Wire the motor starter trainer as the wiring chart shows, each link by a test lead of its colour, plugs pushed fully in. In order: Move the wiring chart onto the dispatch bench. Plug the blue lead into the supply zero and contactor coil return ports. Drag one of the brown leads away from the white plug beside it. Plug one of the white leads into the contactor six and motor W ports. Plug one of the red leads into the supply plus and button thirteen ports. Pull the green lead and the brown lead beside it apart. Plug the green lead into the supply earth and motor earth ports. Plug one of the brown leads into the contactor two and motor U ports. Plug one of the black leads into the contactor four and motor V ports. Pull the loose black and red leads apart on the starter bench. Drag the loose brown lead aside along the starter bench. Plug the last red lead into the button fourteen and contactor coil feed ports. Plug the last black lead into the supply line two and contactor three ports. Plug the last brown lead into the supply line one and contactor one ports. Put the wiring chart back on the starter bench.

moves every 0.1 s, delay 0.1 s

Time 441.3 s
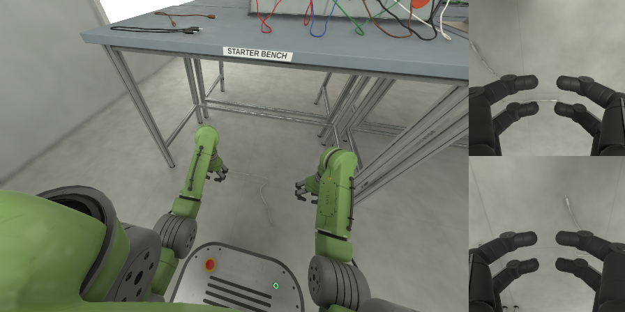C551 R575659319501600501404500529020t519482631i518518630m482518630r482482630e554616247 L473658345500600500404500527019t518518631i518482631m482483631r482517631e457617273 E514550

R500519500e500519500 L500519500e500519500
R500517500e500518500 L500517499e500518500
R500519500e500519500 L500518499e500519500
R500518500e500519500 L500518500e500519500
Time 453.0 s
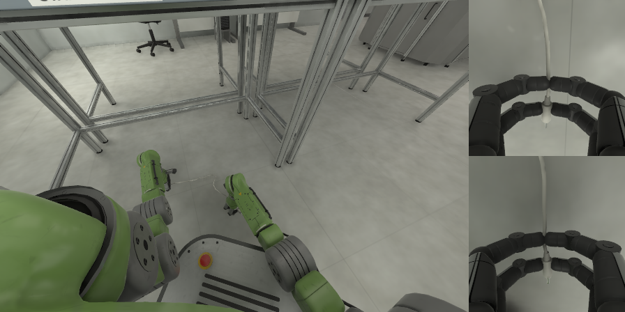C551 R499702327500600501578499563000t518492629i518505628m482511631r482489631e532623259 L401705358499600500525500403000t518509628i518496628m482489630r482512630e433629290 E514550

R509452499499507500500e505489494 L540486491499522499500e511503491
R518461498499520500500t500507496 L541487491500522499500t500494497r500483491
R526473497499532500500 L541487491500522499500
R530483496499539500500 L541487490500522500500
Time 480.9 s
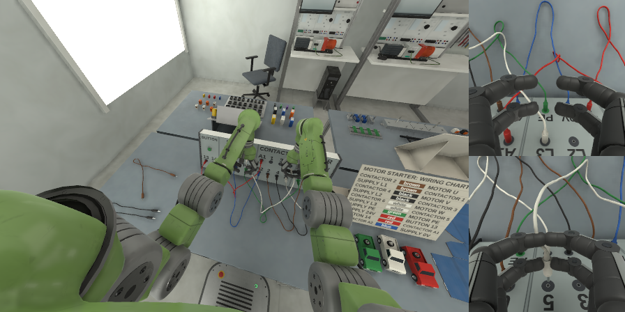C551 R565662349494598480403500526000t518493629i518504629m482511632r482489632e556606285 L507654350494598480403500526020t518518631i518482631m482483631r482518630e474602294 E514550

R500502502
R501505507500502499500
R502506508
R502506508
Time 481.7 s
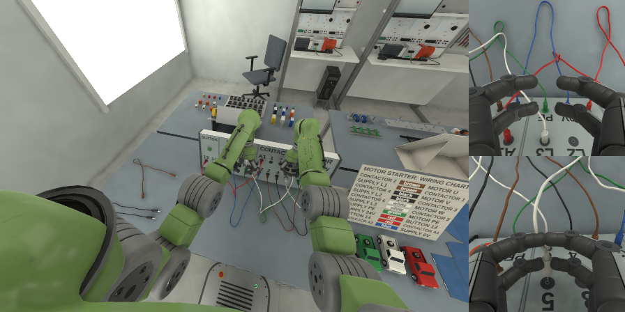C551 R566666353495598479404501528000t518493629i518504629m482511632r482489632e557607289 L507654350494598480403500526020t518518631i518482631m482483631r482518630e474602294 E514550

R501499505
R501500506
R502500507
R502500507
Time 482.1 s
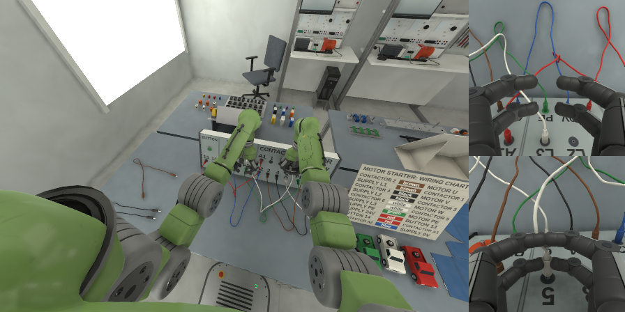C551 R566666356495598480404501528000t518493629i518504629m482511632r482489632e558606292 L507654350494598480404500526020t518518631i518482631m482483631r482518630e475602295 E514550

R502500507501500500500
R502501508
L500500500
hold
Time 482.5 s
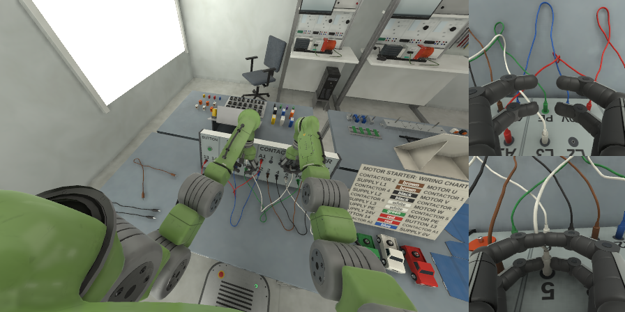C551 R567667359494598480404500528000t518493629i518504629m482511632r482489632e559605295 L507654351494598480404500526020t518518631i518482631m482483631r482518630e475602295 E514550

hold
R500499501 Lt500502500i500498500m500497500r500502500
R499499498t500503497i500494495m500486491r500514491 Lt500508500i500493500m500492500r500508500
R499499498t500496500i500504500m500497496r500504496 Lt500513500i500487499m500487500r500513500
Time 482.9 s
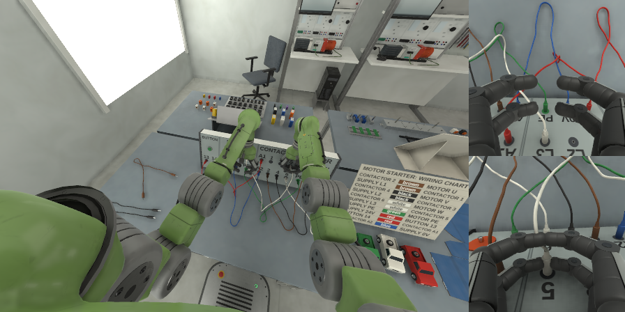C551 R567667359495598481404500528000t518493629i518504629m482511632r482489632e558605295 L507654351494598480404500526022t518519631i518481631m482481631r482519630e475602296 E514550

R499497498t500490501i500512502m500505498r500495498 Lt500515504i500484505m500484506r500516506
R499489498t500490502i500513502m500507499r500494499 Lt500514510i500484512m500482513r500517513
R498480494t500491502m500508500r500494499 L502499496500503499500t500510512i500490511
R497474481t500493502m500504501 L516499486501516497500t500505507i500494507m500494506
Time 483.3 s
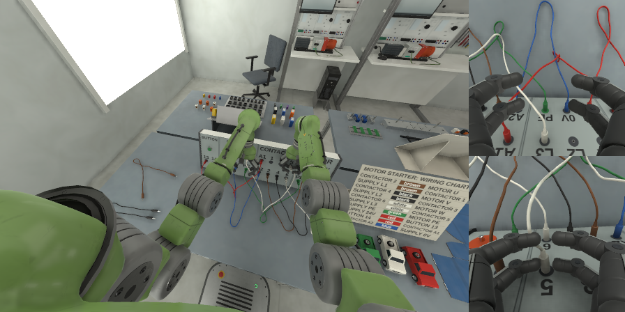C551 R566665357495598481404500528014t518485630i518515630m482515630r482483631e558605292 L507654350494598480404500527060t518538639i518462640m482461640r482539640e475602294 E514550

R499471465500503499500t500494501r500499500 L531499475503530494500r500501502
R514474452501516497500t501495498r500501500 L540498467504538492500t500502501
R531478442503531493500 L541496463504539492500t500500499
R540488442503539492500t501498497 L542496461505539493500t500501500
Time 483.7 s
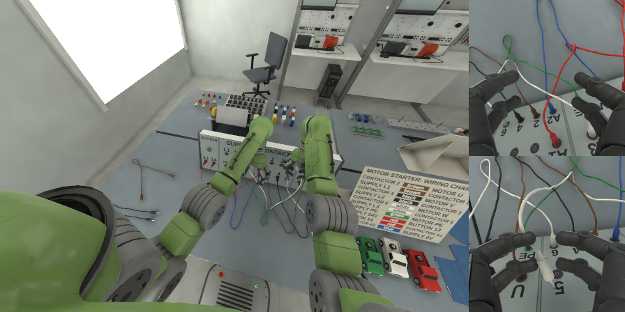C552 R569656342495598483409502541022t518479631i518518630m482518631r482482630e557605277 L520655339496599485424506565067t518541644i518458644m482458644r482542644e477606284 E514550

R544498451502541493500t500501499 L542500468504540494500
R546503462502541494500t500503499 L541504478504540495500
R546504466502540495500t500503500 L540505482503539495500
R545502463502540495500t500503501 L540503478504539496500
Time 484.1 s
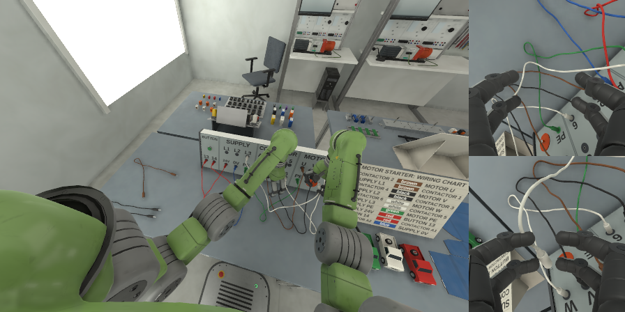C551 R588655328497600492447505584021t519481630i518518630m482518631r482483630e561612267 L537655332497600494473505596068t518542644i518458644m482458644r482542644e484612285 E514550

R543499458503541496500 L537500474505537497500
R543498453504541497500 L522498478504524498500
R540498455504537497500 L507497488
R525499472502524498500 L499499497500501499500
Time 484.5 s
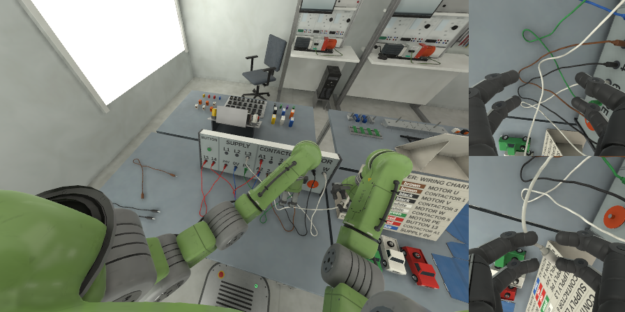C551 R606655309499600499502501600019t519483631i518518630m482518631r482483630e564619252 L550655322499600500515500599068t518542644i518458644m482458644r482542644e490616279 E514550

R508499491
hold
L498500502
hold
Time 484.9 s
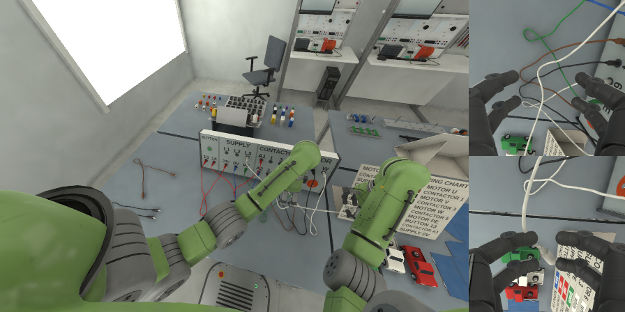C551 R611655306500600500516500599019t519483631i518518630m482518631r482483630e566621250 L550655322500600500515501599068t518542644i518458644m482458644r482542644e490617280 E514550

hold
Re496486495
R498498498 L498498497
hold
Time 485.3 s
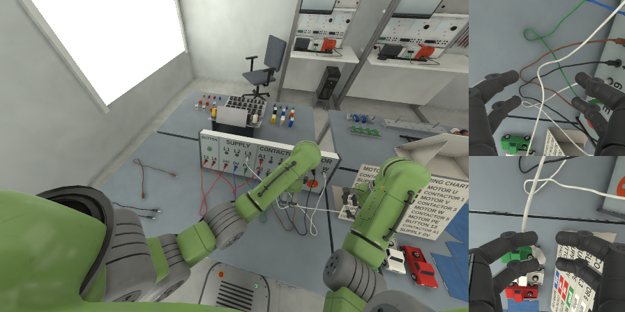C551 R611655306500600500516500599019t519483631i518518630m482518631r482483630e565620250 L550655322500600500515500599068t518542644i518458644m482458644r482542644e490617279 E514550

R498499500
hold
hold
hold
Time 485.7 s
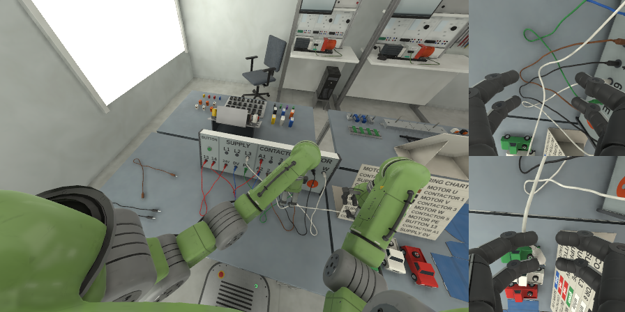C551 R611655305500600500516500599019t519483631i518518630m482518631r482483630e565620249 L550655322500600500515501599068t518542644i518458644m482458644r482542644e490616279 E514550

hold
hold
B499504500
B497510500
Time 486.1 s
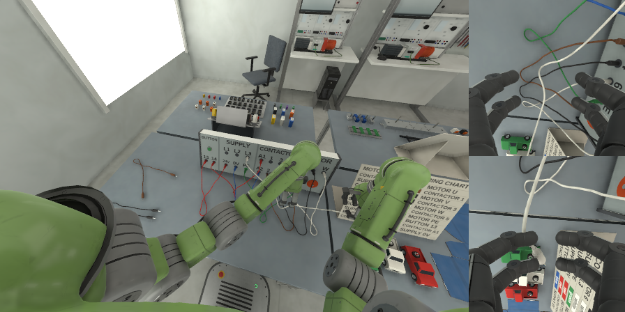C551 R611655306500600500516500599019t519483631i518518630m482518631r482483630e565620250 L550655322500600500515500599068t518542644i518458644m482458644r482542644e490616279 E514550

B496517499
B494523499
B492530499
L496499499 B490537500
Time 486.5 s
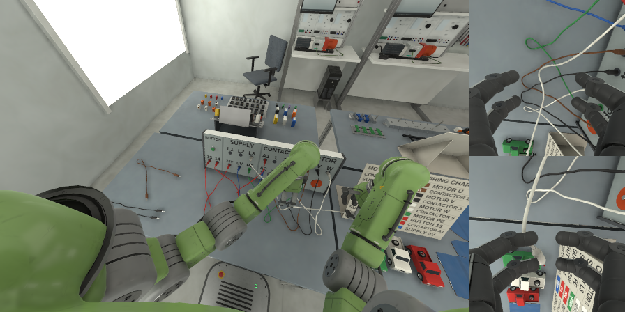C551 R610655306500600500516500599019t519483631i518518630m482518631r482483630e565620249 L549655322499600500515501599068t518542644i518458644m482458644r482542644e490616279 E514550

B489543499
B488547499
B486552499
B485557499
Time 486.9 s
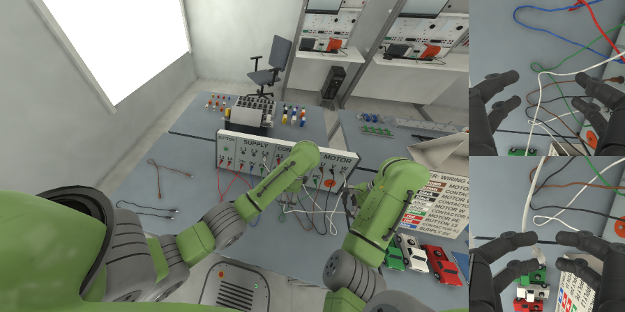C551 R610655306500600500516500599019t519483631i518518630m482518631r482483630e568620249 L549655322500600500515500599068t518542644i518458644m482458644r482542644e492617279 E514550

B484561498
B483564498
B482568499
B482570499
